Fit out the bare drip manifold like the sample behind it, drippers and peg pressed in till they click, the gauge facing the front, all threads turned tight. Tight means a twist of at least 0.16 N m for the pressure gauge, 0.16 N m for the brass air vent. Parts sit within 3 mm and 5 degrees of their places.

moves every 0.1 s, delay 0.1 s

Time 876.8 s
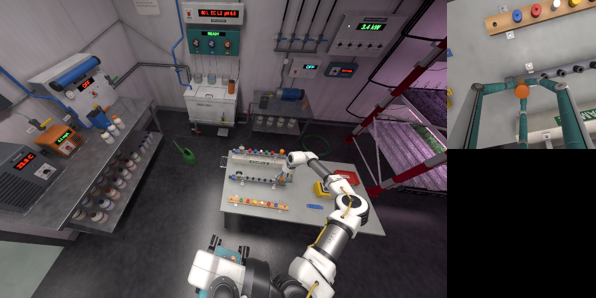C553 R609757368500600500440500580023t500483698i518504699m487514699e624650286

R498498500500507500500t501521493m517465487
Rt501521493i463504488
hold
hold
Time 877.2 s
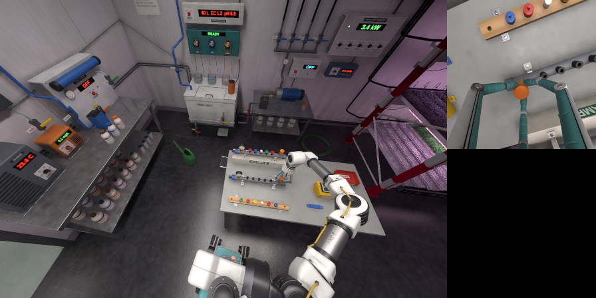C553 R609757368500600500446500584023t500483698i516503698m486514699e625650286

R500498501500492500500t501511497i483498495m512485495
R500498501500483500500t500501500i500500499m500500501
R500497501500481500500t500499500i501501500m499500500
R500495500500484500500t500499500i501501500m499501500
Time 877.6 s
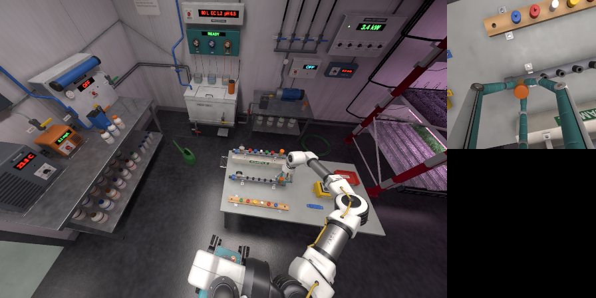C553 R609757368500600500439500579025t500481699i517503699m486514700e625651286

R500483500t500499499i500501499m499501499
R498469497500495499500t500498499i500501499m498502499
R491456488500492499500t500491500i507507500m491503500
R482453475500484500500t500487501i510511501m488503501
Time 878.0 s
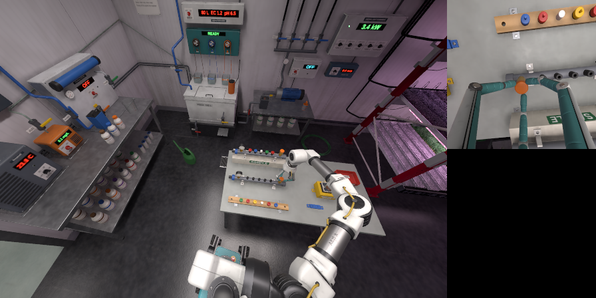C553 R609752368500600500428500570030t500479698i520505698m484515699e625649285

R473463460500474500500t500490501i508510501m490501500
R466477449500467500500e518481469
R462489443499461500500m498499500
R460498442499458500500
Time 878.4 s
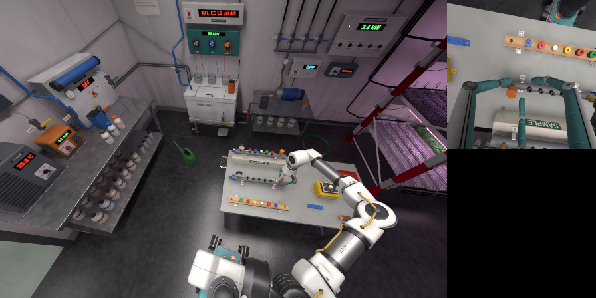C553 R600738354500600501409500542053t500467699i529516699m472517699e631639276

R461508444499456500500
R464519448499457500500
R472536460499461500500
R481550473499466500500e501521505
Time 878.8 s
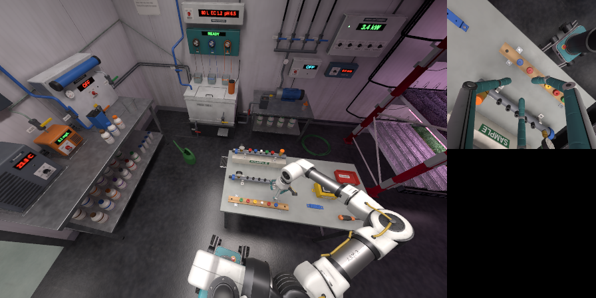C553 R588740337501600501400501496053t500467699i529516699m471517700e636638268

R489555486499476501500e499522509
R495549494500487501500e498522509
R498531498500495500500
hold
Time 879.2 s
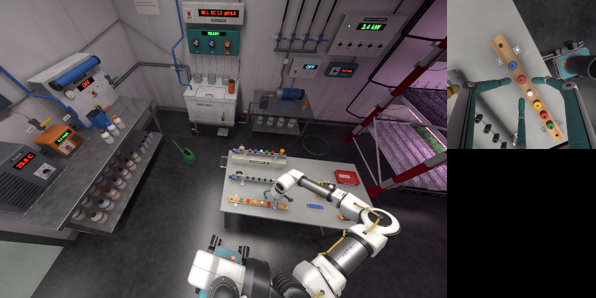C553 R583760329500600500407500463053t500467699i529516699m472517700e636645270

hold
hold
hold
hold
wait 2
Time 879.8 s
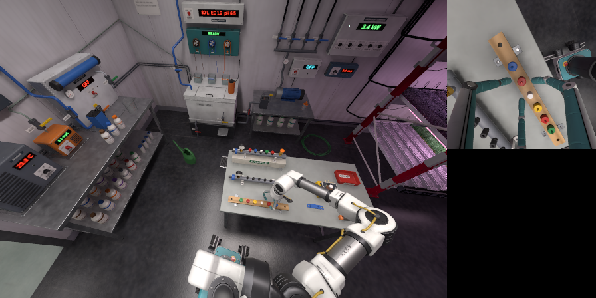C553 R584762329500600500407500463053t500467699i529516699m472517700e635646271

hold
R499508499t500504500i496498500m504497500
R498516499e502517500
R498522498t500504500i496498500m504497500e502524500
R499521499t500504500i496498500m504497500
R499518499t500504500i496498500m504498500
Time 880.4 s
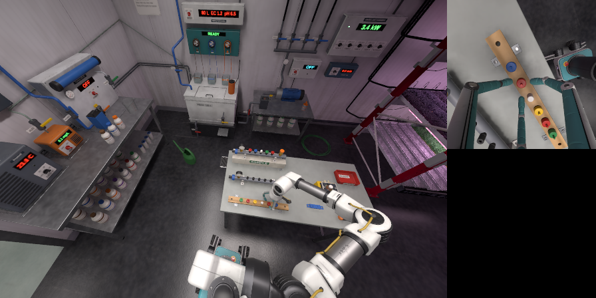C553 R583768329500600500407500463045t500471699i525514699m475514700e635652272

R498512499t500504500i496498500m505498500
R498507499t500504500i496498500m505498500
Rt500504500i496498500m504497500
Rt500504500i496498500m504497500
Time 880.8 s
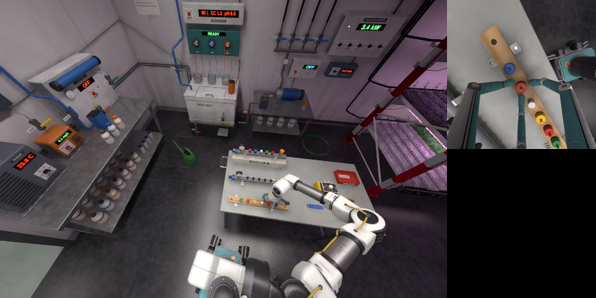C553 R583773329500600500407500463034t500476699i520512699m481511700e635655273

Rt500504500i496498500m504497500
Rt500504500i496498500m504498500
Rt500504500i496498500m504498500
Rt500499500i499499500m501499499
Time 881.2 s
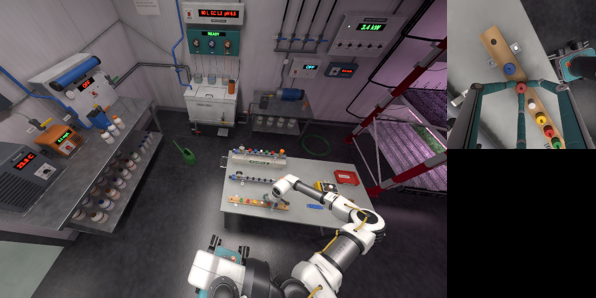C553 R583773329500600500407500463023t500481699i516509699m485508700e635656273

Rt500505498i493496497m508495497
Rt500510496i487492494m514492494
Rt500514495i483491493m517491493
Rt500513496m517491493
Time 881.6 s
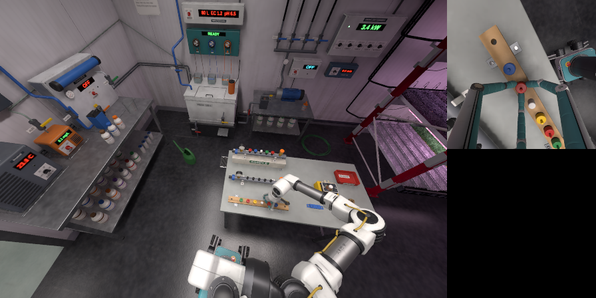C553 R583773329500600500407500463021t500482699i514508699m487507699e635655273

R499497500
R500488506i485490494m516490494
R503476515
R506467532
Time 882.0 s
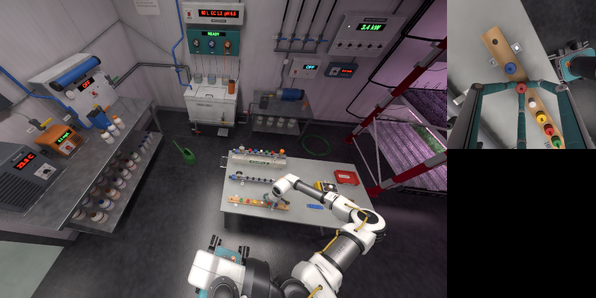C553 R584771330500600500407500463020t500483698i515509699m488508699e635655273

R509463547
R511464555
R512465558
R513467559
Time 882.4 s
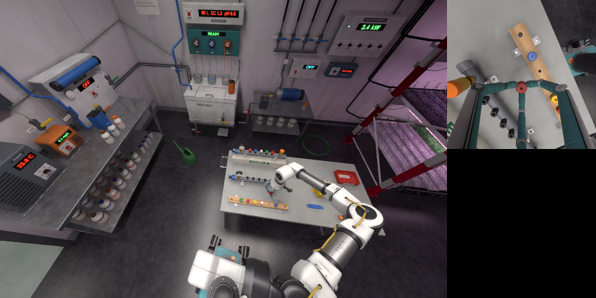C553 R587759347500600500407500463020t500483698i515509699m488508699e632652277

R512470558e478496527
R510479551501500500500e478500526
R508489540t500511497i483490494m515488494e481502521
R505496523e489505512
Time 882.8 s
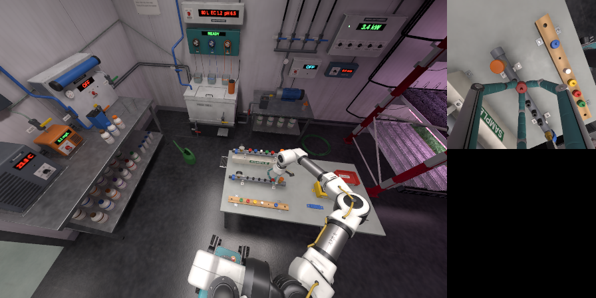C553 R592749367500600499407499463020t500483698i515509699m488508699e624650286

R502499509
hold
hold
Ri485491494m517490493
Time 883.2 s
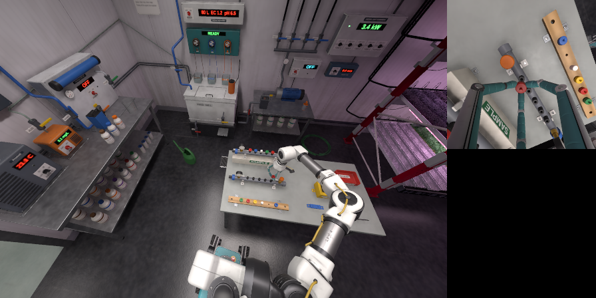C553 R593749371500600500407500463020t500482699i514508699m487507699e621650290

R499500499
R499508498
R498516497501500500500
R498521498
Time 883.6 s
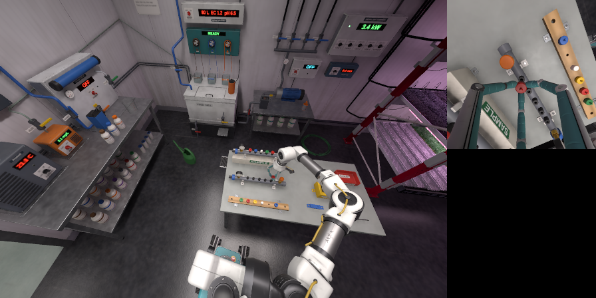C553 R593751370500600500407500463020t500482699i514508698m487507699e622651290

R499520499
R499516499
R498512499
R498508499
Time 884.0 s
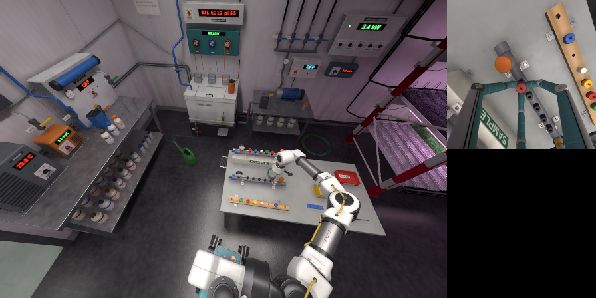C553 R593758370500600501407500463020t500482699i514508698m487507699e621655290

R498505499
R499502499
hold
hold
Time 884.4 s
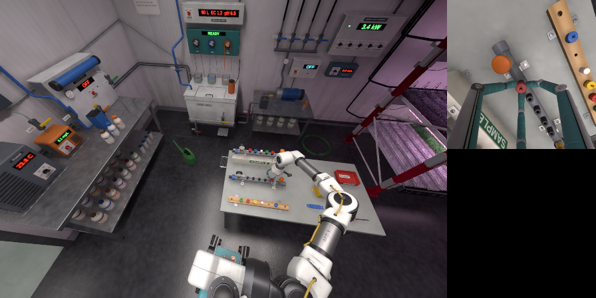C553 R593760370500600501407500463020t500482699i514508698m487507699e621656290

Ri486490494
hold
R498499499t500516495i480487492m522487490
R498502499t500530488i464478481m537478479
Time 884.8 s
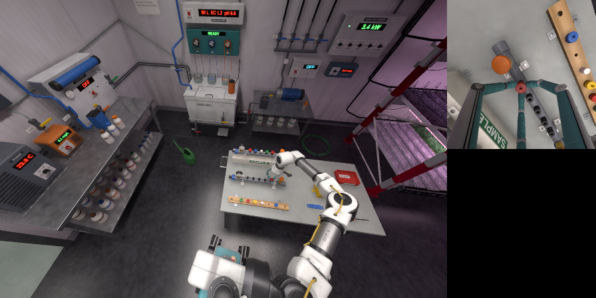C553 R593760370500600501407500463020t500482699i514508698m487507699e621656290

R498504499t500541480i451471469m550471467
R499507499t500541480m550470467
R499509499i451470468
R499512499
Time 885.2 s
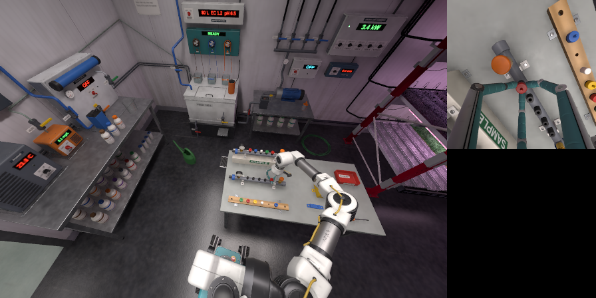C553 R593761371500600501407500463018t500484697i514508698m488508698e621657291

R499514499
R499516499i450471468m549470467
R499517499
hold
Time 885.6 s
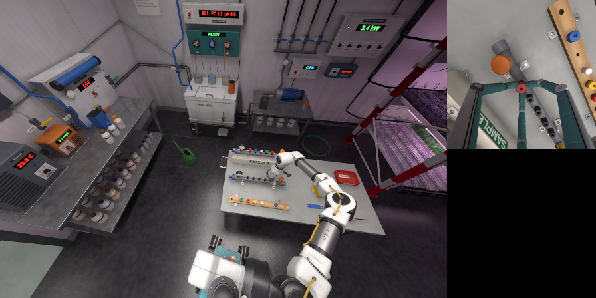C553 R594762372500600502407500463018t500484697i514508698m489508698e621658293

hold
R499510498
R499505498
R499501498
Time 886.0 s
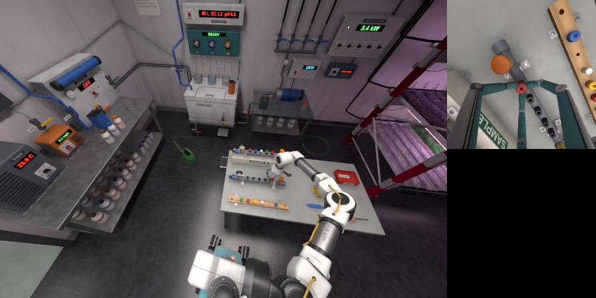C553 R594762373500600502407500463018t500484697i514508698m489508698e621658293

R498498498
R498496498
R498495498
hold
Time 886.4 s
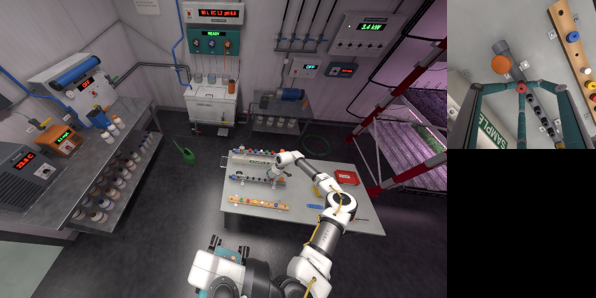C553 R593761370500600501407500463018t500484697i513508698m489508698e621657291

hold
R498497499t500521492i473484488m527484487
R498498499t500500499i500500501m501500500
Rt500499500i501500500m499500500
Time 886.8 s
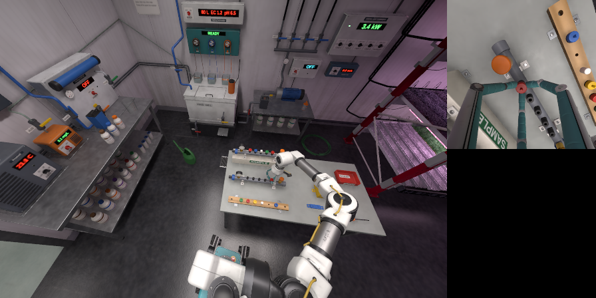C553 R593761370500600501407500463018t500483697i514508698m488508698e621657290

Rt500499500i501501500m499501500
Rt500499500i501501499m499501499
R498496499t500498500m499501500
R496487497t500490501i509506500m489506500
R492478494t500486502i512507501m486507501
